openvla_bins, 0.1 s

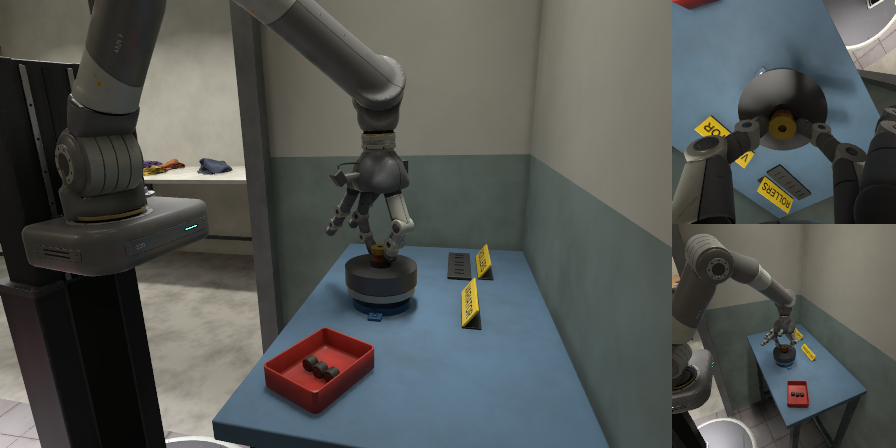R 81 39 781, 4 96 26, -55 -20 81, 31, tips 0 -30 176, 30 121 161, 0 24 178, -30 124 157. Base. Camera 361, -4 -96 -26

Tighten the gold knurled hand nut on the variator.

128 128 128 130 167 139 21 128 134 126 128 125 131 128 120 124 128 126 130 128 128 128
